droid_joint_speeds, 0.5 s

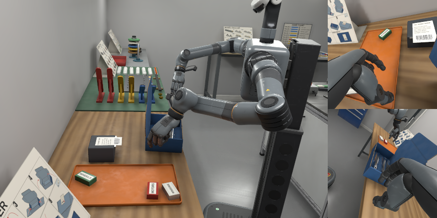R joints 39 82 -48 112 125 -57 -69, 470 -214 154, 0 14 -99, -3 99 14, 35, tips 17 21 124, 26 72 125, 6 72 124, -15 72 121. L joints -21 77 -9 137 31 -74 110, 429 361 127, 8 -27 -96, -56 -81 18, 37, tips 17 -10 124, 27 -83 125, 6 -44 75, -13 -40 67. Torso joints 704. Base. Camera 174 1364 693, 22 -90 -37, -97 -26 5

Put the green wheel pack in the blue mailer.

[0.00, 0.01, 0.00, 0.01, 0.00, 0.00, 0.00, 0.64, 0.000, 0.000, 0.000, 0.000, 0.000, 0.000, 0.000, 0.000, 0.000, 0.000, 0.000, 0.000, 0.71, -0.18, -0.38, -0.70, 0.02, -0.11, 0.00, 0.61, 0.000, 0.000, 0.000, 0.000, 0.000, 0.000, 0.000, 0.000, 0.000, 0.000, 0.000, 0.000, -0.002, 0.000, 0.000, 0.000]
